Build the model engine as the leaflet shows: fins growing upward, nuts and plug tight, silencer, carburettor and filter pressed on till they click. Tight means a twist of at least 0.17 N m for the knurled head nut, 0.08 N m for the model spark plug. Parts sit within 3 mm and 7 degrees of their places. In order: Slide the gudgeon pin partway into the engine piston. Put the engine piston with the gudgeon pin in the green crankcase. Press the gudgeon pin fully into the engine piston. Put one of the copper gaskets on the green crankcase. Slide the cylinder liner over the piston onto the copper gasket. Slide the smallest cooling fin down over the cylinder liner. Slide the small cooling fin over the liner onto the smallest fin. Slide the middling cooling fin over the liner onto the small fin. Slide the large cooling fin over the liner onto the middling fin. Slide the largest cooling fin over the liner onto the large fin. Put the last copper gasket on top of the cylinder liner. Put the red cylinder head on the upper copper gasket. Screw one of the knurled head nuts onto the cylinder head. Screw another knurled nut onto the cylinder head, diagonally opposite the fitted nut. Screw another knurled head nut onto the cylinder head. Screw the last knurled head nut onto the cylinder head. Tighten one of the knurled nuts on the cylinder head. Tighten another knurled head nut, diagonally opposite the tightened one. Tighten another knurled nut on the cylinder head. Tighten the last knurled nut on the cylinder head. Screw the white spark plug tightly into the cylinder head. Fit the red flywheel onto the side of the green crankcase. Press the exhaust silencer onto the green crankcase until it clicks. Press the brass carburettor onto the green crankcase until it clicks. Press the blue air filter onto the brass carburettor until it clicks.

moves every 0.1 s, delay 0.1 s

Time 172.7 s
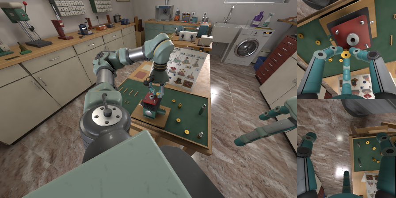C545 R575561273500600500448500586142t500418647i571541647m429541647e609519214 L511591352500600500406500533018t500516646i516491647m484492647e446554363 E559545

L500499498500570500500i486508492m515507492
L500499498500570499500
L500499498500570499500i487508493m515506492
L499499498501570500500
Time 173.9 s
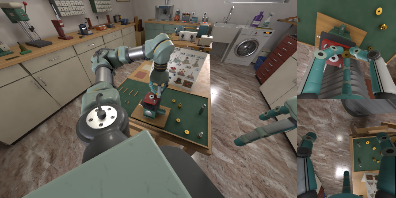C545 R575561273500600500448500586142t500418647i571541647m429541647e609519214 L511591352500600500596500527018t500516646i516492646m485492646e445551363 E559545

L499499498500570500500
L499499498500570500500
L499499498500570500500
L498499498500570500500
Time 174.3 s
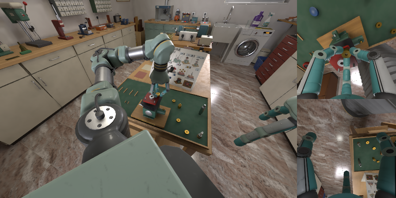C545 R575561273500600500448500586142t500418647i571541647m429541647e609519214 L511591351500600500586500449018t500516646i516492646m485492646e445550363 E559545

L498499498501570500500
L498499498501570500500
L499499499500570500500t500490495i486506494m513506494
L499499499500571500500
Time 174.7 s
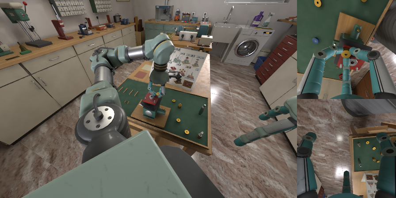C545 R575561273500600500448500586142t500418647i571541647m429541647e609519214 L511591351500600500532500405018t500516646i517492646m486491646e444550363 E559545

L499499499500571500500
L499499499500558500500t500495498i493504497m506504497
L499499499500536500500t500501500i500501500m501500500
L499499499500516500500t500502500i501500500m499499500
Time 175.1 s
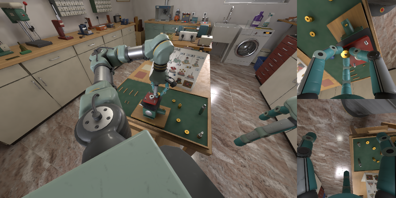C545 R575561273500600500448500586142t500418647i571541647m429541647e609519214 L511591351500600500455500411018t500516646i517491647m485491646e444549363 E559545

Lt500503500i502499500m498499500
Lt500503500i503499499m498498499
hold
Lm499499500
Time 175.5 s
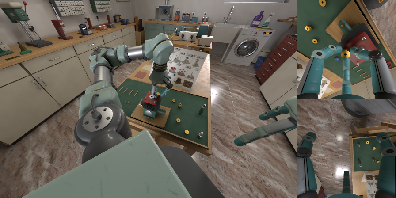C545 R575561273500600500448500586142t500418647i571541647m429541647e609519214 L511591351500600500443500418024t500519646i519490647m483490646e444549362 E559545

Lt500501500i500499500
L500496498t500502500m499500500
L500493498m499500500
L500492499500488500500
L500494499500468500500m499500501
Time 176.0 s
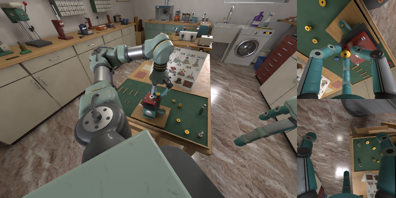C545 R575561273500600500448500586142t500418647i571541647m429541647e609519214 L511590351500600500443500418028t500522646i520489646m482489646e444549362 E559545

L500496499500448500500
L500498498500438500500
L501498499500434500500e503499500
L500499499500434500500
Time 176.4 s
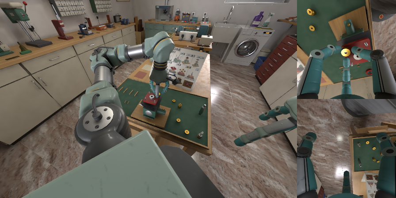C545 R575561273500600500448500586142t500418647i571541647m429541647e609519214 L511589351500600500495500400029t500522646i520489646m481489647e445549363 E559545

L500498499500433500500
L500499498500433500500
L500499498500433500500
L500499499500434500500
